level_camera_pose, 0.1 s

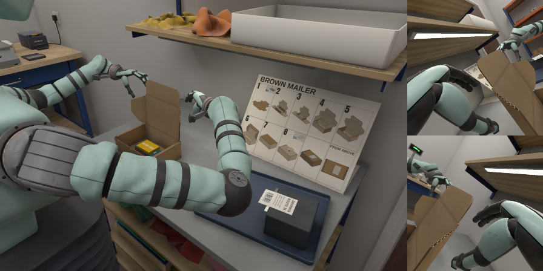R -50 412 839, -45 75 49, -14 -60 79, 65, tips 13 1 105, 17 78 105, 3 79 105. L -259 413 1025, 54 75 -39, -80 60 5, 64, tips 13 -1 104, 18 -77 105, 4 -78 105. Base. Camera 1415, 0 52 85, 100 1 0
R488603460455575549486440579065t500500500i500500500m500500500 L435603506554575461420560505064t500500500i500500500m500500500 B500500500

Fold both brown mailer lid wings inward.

R487603459455575549486440579065m500499500 L435603506554575461420560505065t500501500
